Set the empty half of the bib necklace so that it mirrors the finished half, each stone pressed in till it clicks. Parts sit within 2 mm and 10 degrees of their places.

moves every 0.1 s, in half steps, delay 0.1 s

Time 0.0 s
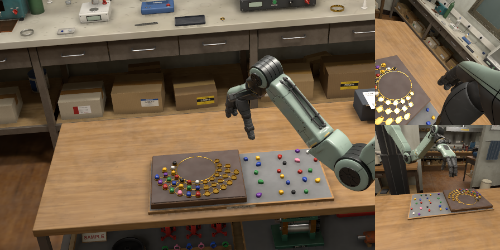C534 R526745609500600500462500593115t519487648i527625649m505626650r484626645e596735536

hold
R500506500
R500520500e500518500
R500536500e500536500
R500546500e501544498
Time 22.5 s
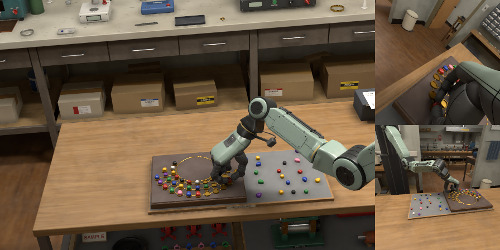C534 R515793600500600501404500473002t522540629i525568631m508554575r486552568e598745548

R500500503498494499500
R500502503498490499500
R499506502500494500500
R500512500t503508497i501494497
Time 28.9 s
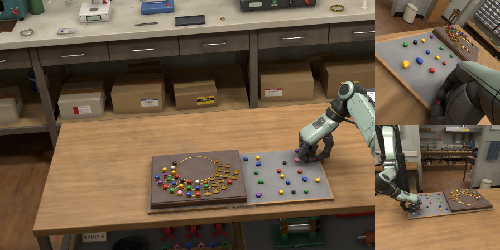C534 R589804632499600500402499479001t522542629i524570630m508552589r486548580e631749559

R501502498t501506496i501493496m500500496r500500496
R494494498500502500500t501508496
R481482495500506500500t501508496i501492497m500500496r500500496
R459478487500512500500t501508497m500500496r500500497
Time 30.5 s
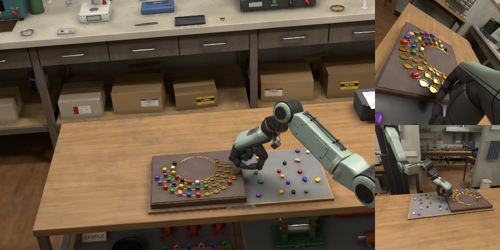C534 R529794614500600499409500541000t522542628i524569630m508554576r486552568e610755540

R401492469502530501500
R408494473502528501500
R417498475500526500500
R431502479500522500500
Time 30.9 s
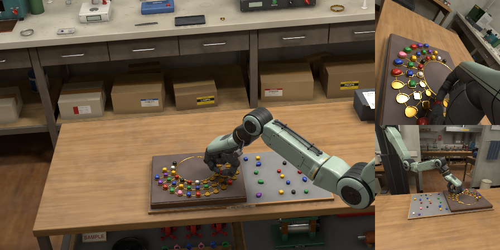C534 R508792607500600500420500560000t522542628i524569630m508554576r486552568e599752537

R446502484502516501500
R465508489502510501500
R481512495502506501500
hold
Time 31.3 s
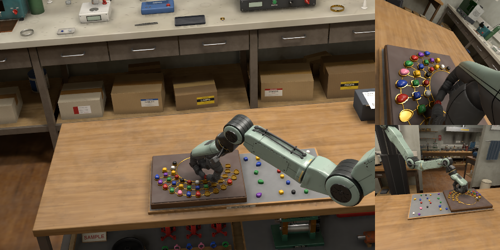C534 R497794604500600500427500569000t522542628i524569630m508554576r486552568e590748536

R499502502
hold
hold
R500502500
R500504500
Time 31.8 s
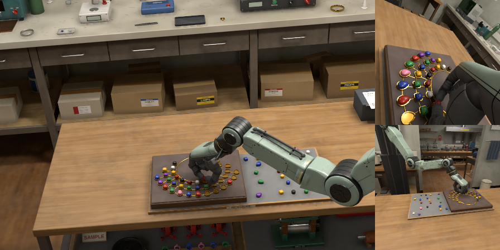C534 R496794604500600500428500569000t522542628i524569630m508554576r486552568e590747536

R502508501
R502510501t501506498i501494497
Rt500502499i500498499
Rt500499500i500501500
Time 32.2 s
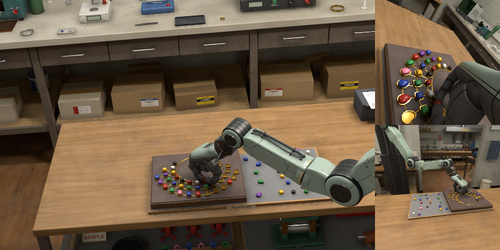C534 R496796604500600500428500569000t522542628i524569630m508554576r486552568e590747536

hold
Rt500499500i500501500
Rt500499500i500501500
Rt500497500i499503500
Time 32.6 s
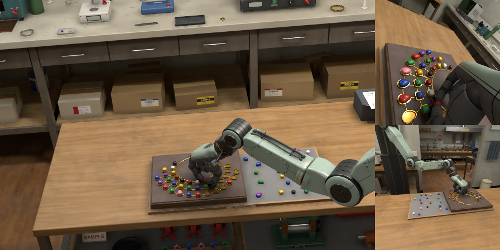C534 R496796604500600500428500569002t522541628i524570630m508554576r486552568e590747536

hold
Rm500499502r500499502
Rt501500500i500501500m500499507r500498506
R500498500t500502500i500499500m500499513r500496512
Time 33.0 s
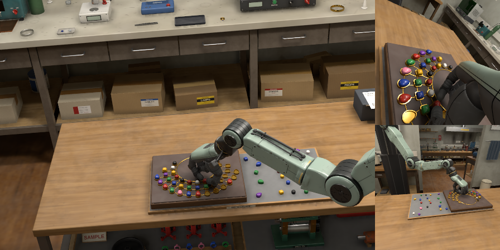C534 R496796604500600500428500569006t522538628i524573631m508554576r486552568e590747536

R500488500t500503499i500498499m500500510r500497509
R500478500t500501500i500499500m500500507r500499506
R500482500t500504500i500496500
Rt500503501i500496501m500500501
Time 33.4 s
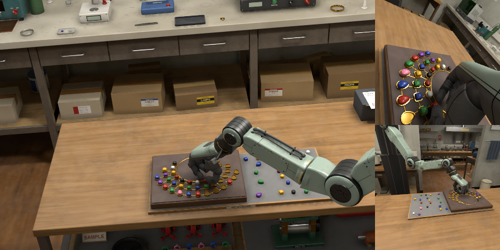C534 R496794604500600500428500569003t522540628i524572630m508552588r486548579e590747536

Rt500503501i500495500
Rt500503501i501495500
R502504501t500504500i501495500
R502506501t500504500i501495500
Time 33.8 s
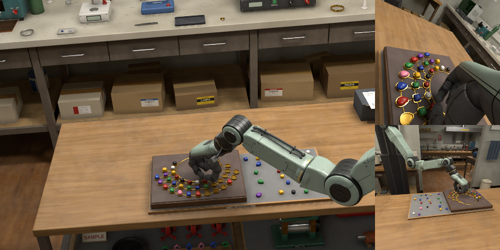C534 R496793604500600500428500569000t522544629i525567631m508552589r486549579e590747536

R500510500t500504500
R500512500t500504500
R501518498t500502499i500498499
R503524497t501505497i501494497m500500497r500500497
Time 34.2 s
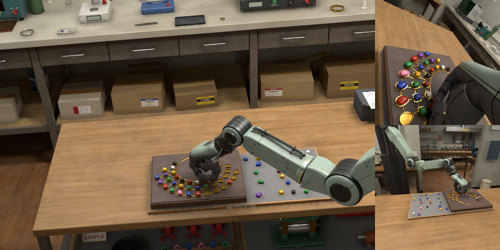C534 R496794605499600500428499569000t522547629i525564631m508552589r486549579e590747536

R503530497t502508495i502491495m500500496
R504532498i502490495r500500496
R504530495m500500496r500500497
Ri500492497m500500496r500500497
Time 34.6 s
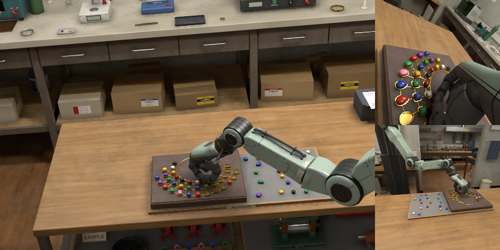C534 R496795605498600501428498569000t523548626i527562629m508552586r486549576e590747536

Rm500500496r500500497
Rm500500496r500501497
R505526494r500501497
R514506493498502496500t500503499i499496499m500500501r500500501
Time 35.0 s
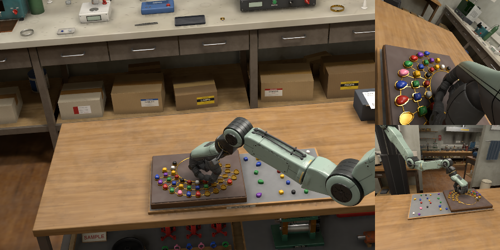C534 R496795605498600501428498569000t523548626i527562629m508552581r486549573e590747536

R527486489498506496500t500496501i498505501m500500506r500499505
R551484485500512497500t500490502i498512501m500500508r500499507
R570486485500516500500t500490502i498512501m500500507r500500506
R587498484500520500500m500500503r500500504
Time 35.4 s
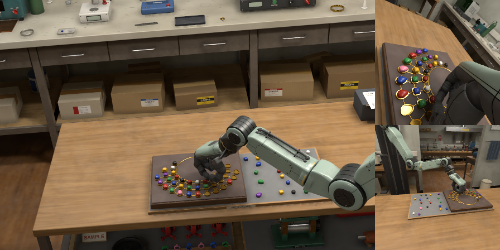C534 R502793603500600500431500573000t523545627i525567629m508552585r487548576e594751533

R596506481500522500500m500500502
R599510481498524499500
R599510481498524499500
R599510481500524497500
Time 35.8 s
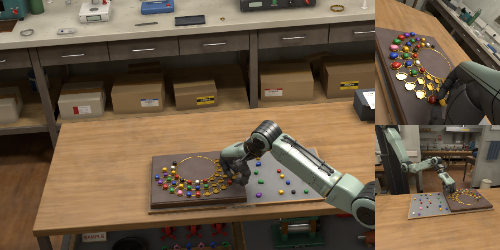C534 R522793599499600500444499583007t522538629i524575630m508552589r487548580e608760525

R598512480500524497500
R589514483498522499500
R581516484498520499500
R566516487500516497500
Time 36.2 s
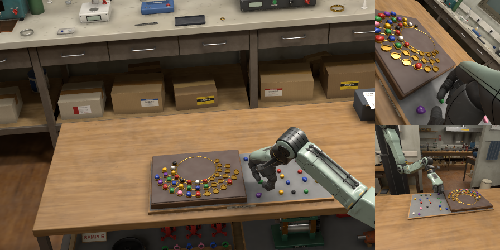C534 R543795595499600500459499591007t522538629i524575630m508552589r487548580e621766515

R550516490500512497500
R531518494498508499500
R515518497
R506510499
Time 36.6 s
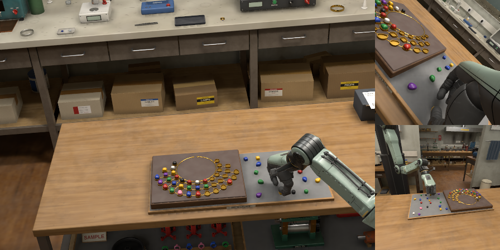C534 R554799593500600500468500595007t522538629i524575630m508552589r487548580e628768510

hold
hold
R500506500
R502512501t500503500i500499500
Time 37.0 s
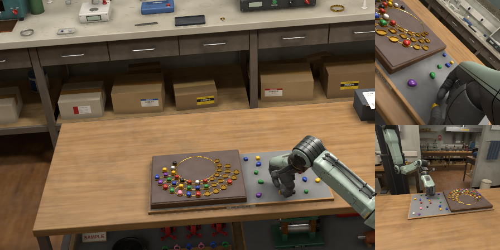C534 R555800593500600500469500595007t522538629i524575630m508552589r487548580e629768509

R502512501t500507500i501495500
R500508500t500506500
Ri501495500
Rt500502500i500495500
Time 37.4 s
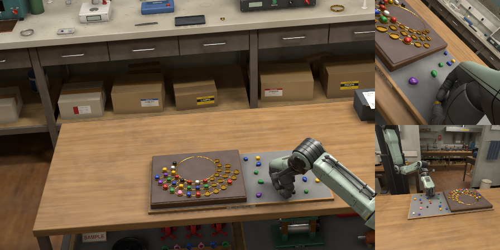C534 R555803593500600499469501595000t522543629i525571630m508552589r487548580e629768509

Rt500499499i500499499
Rt501503497i501496497m500500497r500500497
Rt501507495i501493495m500500496r500500496
Rt501508496i501493496
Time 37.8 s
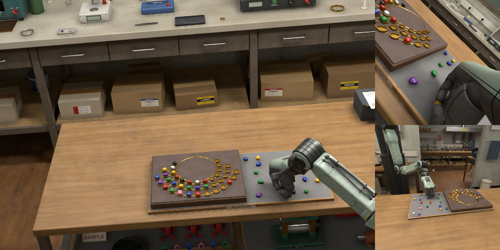C534 R555803593500600500469500595000t523542628i525569630m508552588r487549578e629768509

R494492501502502501500t501509496i502492496m500500496r500500496
R486482501502504501500i502492496m500500496
R468478504500506500500m500500496r500500497
R447478508498510499500m500500496r500501497
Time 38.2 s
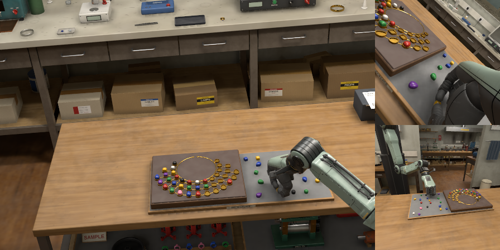C534 R553800593499600500471500596000t523543628i525569630m508552583r487549574e628768509

R429478511498514499500
R416478511500516500500m500500496r500501497
R410480511500518500500
R407480511500518500500m500501497r500501497
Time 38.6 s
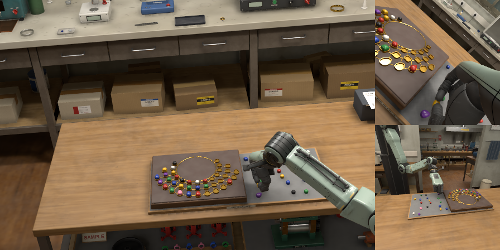C534 R537796595500600500481500598000t523543628i525569630m508552578r487550571e615764517

R407480511500518500500
R409482513502518501500
R419486510502516501500m500501499r500501499
R428492508500512500500
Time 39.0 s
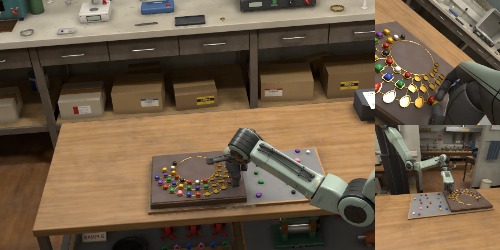C534 R516792598500600500495500600000t523543628i525569630m508553576r486551568e596755525

R441496508500510500500
R455502507502510501500
R471510504
R486514501502502501500t501507497i501493497
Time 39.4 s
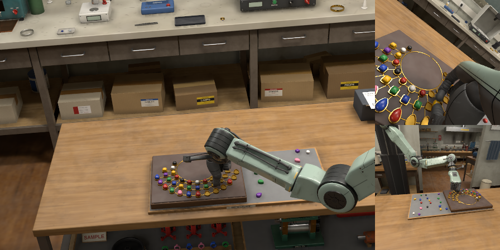C534 R504792600501600500503500600000t523543628i525569630m508554576r486551568e583746529

R494508501t500506497i500494497
R500502500t500503499i499496499
hold
hold
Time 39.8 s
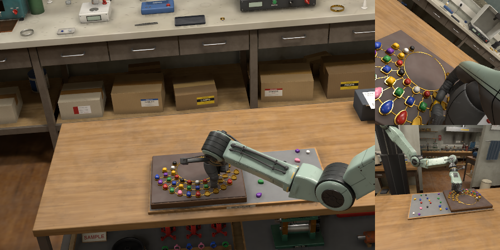C534 R503793600500600500504500600000t522543629i524569631m508554576r486551568e582744529

R503500500t501505498i501496498m500500501
R504502498500498500500
R504508498
R501510498t500504498i500497498
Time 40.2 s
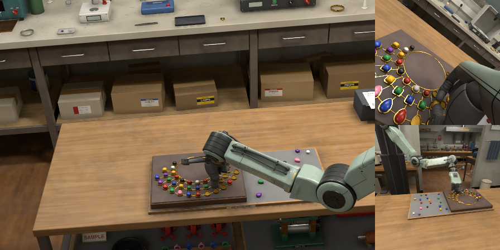C534 R504794600500600500503500600000t522543629i525569631m508554576r486551568e582745529

Rt500501499i500499499
Rt500499500i500501500
hold
Rt500498500i500501500
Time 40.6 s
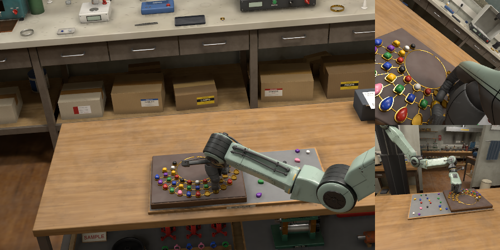C534 R504795599500600500503500600000t522542629i524569631m508554577r486551568e583745528

Rt500498500i500503500m500499504r500498504
Rm500498508r500497507
Rm500498509r500497508
Rm500500507r500499507
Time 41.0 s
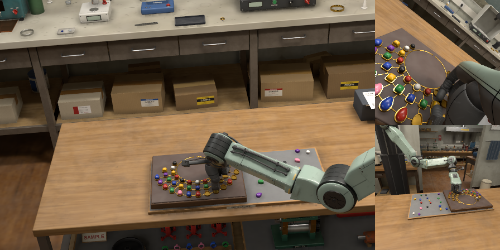C534 R504795599500600500503500600003t522541629i524572631m508552582r487549573e583745528

R500494500m500500505r500500505
R500488500t500502500i500498500m500500504r500500504
R502488501t500505500i500495500r500500502
R502494501t500505500
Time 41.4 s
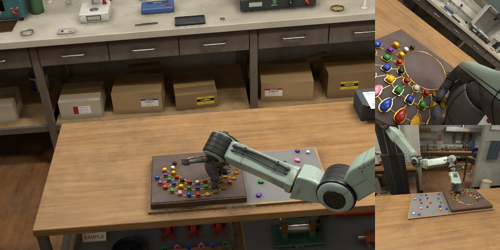C534 R504793599500600500503500600001t522541629i524571631m508552589r487548579e583745528

Rt500504500i500495500
Rt500503500i501495500
R502504501t500503500i501495500
R502506501t500504500
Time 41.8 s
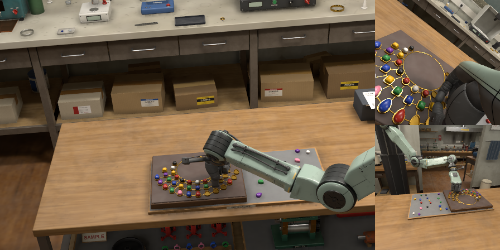C534 R504793600500600500503500600000t522546629i525565631m508552589r487548580e583745529

R501510498t500501500i500499500
R501514498t500502498i500497498m500501499
R503518497t501505497i501493497m500500497r500500497
R503524497t502509496i502490495m500499496r500500496
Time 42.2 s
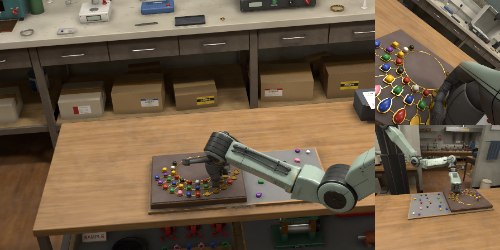C534 R504794600500600501503499600000t522548628i525563630m508552589r487548579e583745529

R503528497m500500496
R504532495t501508497m500500496r500500496
Rm500500496
Rm500500496r500500497
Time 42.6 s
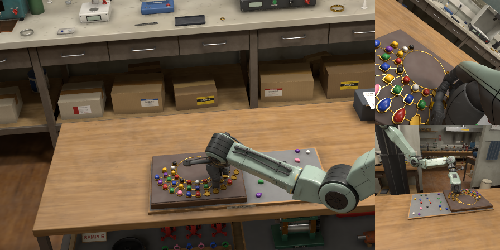C534 R504795600499600501503499600000t523548627i527563629m508552584r487548574e583746528

Rm500500496r500501497
hold
R504526495i500492497m500500497r500500497
R513508497497502497500t500503499i499496498m500500501r500499501
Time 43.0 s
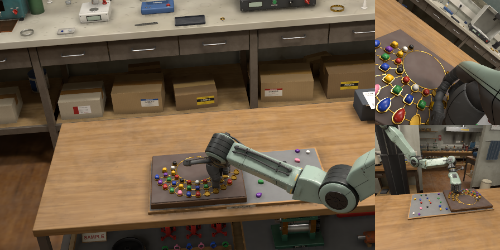C534 R504795600499600501503499600000t523548627i527563629m508552579r487549571e583746528

R527492502497506497500t499495501i498505501m500500506r500499506
R550490508500510497500t500489501i498513501m500500511r500499507
R571494512501514498500t500489501i498513501r500500507
R585504516500518500500
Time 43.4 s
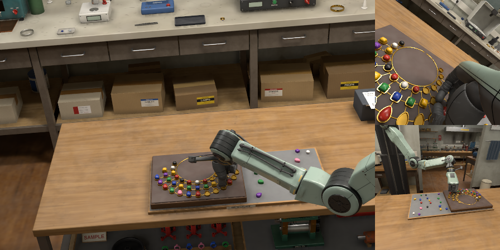C534 R512793601500600500509500600000t522542628i525570630m508552587r487548576e587748528

R590512520498520499500
R584516521498520499500
R576516519500518500500
R564516514501514498500
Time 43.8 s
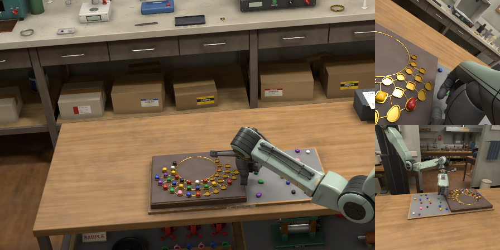C534 R531796605499600500523500597008t522537628i524576630m508552590r487548579e597755527

R550516508500512497500
R530518504
R515518504500504500500
R506510502
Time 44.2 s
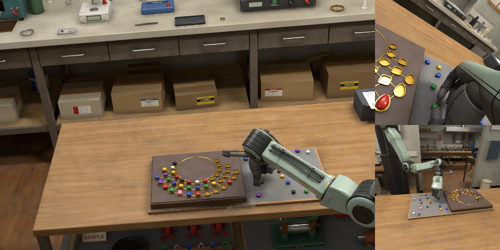C534 R540800607500600500530500595008t522537628i524576630m508552590r487548579e603758526

hold
hold
R500506500
R499512502t500502500i500498500
R499512502t500505500i501495500
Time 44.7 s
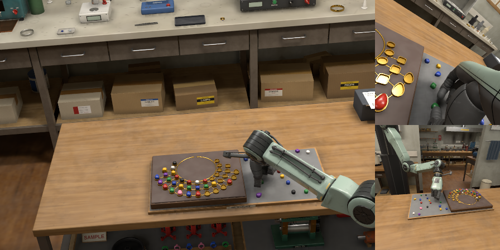C534 R541801607500600500531500595008t522537628i524576630m508552590r487548579e603758526

R502508501
Rt500503500i501495500
Rt500502500i500495500
Ri500495500
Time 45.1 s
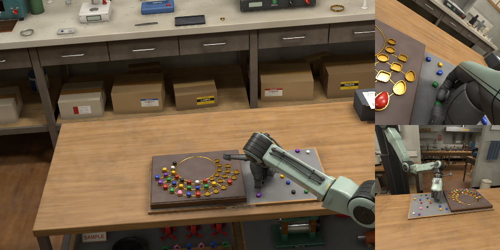C534 R541803607500600500531500595001t522541628i524571630m508552590r487548579e603758526

Rt500498500i500499500
Rt501502498i501497498m500500499r500501499
R498500499t501506496i501494496m500499496r500500497
R497490497500494500500t501508496i502493495r500500496
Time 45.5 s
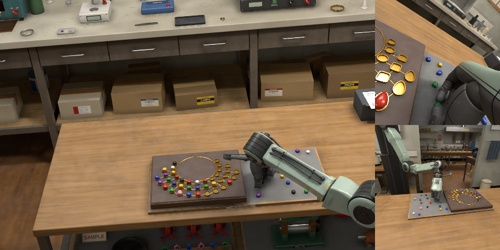C534 R541803607500600500531500595001t522540629i525569631m508552589r487548579e603758526

R493480496500486500500i501493496m500500496
R487480494500474500500t501510496i502491496m500500496r500500497
R478482492500462500500m500500496r500500497
R472482490500450500500m500500496r500500497
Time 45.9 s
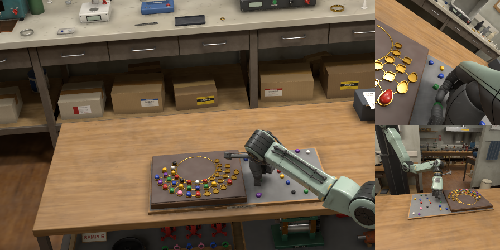C534 R539799606500600500520500598001t522540628i525568630m508552584r487548575e604759525

R469484487500442500500i501491495m500500496r500501497
R469486487500440500500m500500496r500501497
R468488489500440500500
R466488487500438503500m500501498r500501497
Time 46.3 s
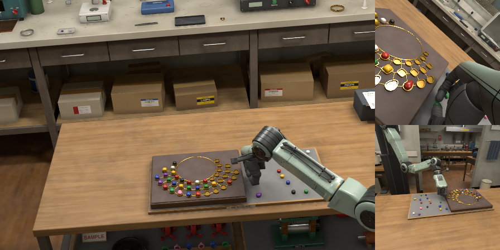C534 R532796604501600500479500598000t522541629i525568631m508552579r487549571e608760524

R466490487500438503500
R468490489499440502500
R468490489499440502500m500502498r500502499
R466490487499438502500
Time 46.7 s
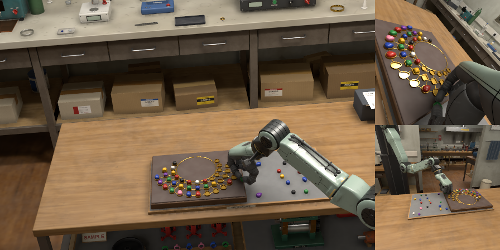C534 R525794601501600500437500578001t522541629i525568631m508553577r487550568e609760526

R467492486499438502500
R467492486499440502500
R468494489499440502500
R468494489499444502500
